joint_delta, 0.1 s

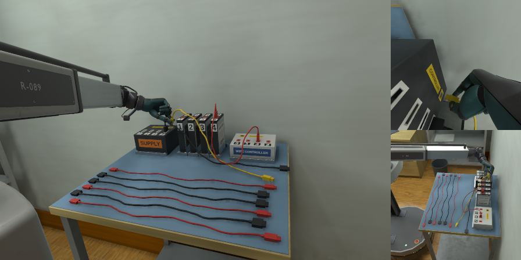R joints -22 79 316 -66 -72 34, 871 124 120, -8 -78 -62, 98 -17 9, 0, tips 13 38 122, 16 60 122, 7 33 70, -8 29 64, -18 31 56. Torso joints 700. Base. Camera 1 -329 386, 88 35 -31, 34 -94 -9

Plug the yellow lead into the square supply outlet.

R500500500501500499500t503514495i502489497m500500501r500500499l501500501 B500500500
